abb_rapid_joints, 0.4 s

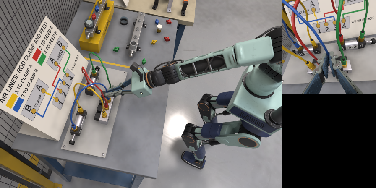R joints -73 39 -39 110 -22 -16 -133, 564 424 118, 69 41 -59, 50 -86 -1, 6. Torso joints 330. Camera 276 804 936, 19 -47 -86, -85 -52 10
MoveAbsJ [-73.2,38.7,-39.2,110.4,-22.1,-16.1,-133.3], vmax, fine, tool0;
g_MoveTo 5.5;
Set_torso [330.2];

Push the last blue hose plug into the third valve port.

MoveAbsJ [-73.0,42.3,-39.1,110.0,-20.9,-18.2,-132.7], vmax, fine, tool0;
g_MoveTo 6.6;
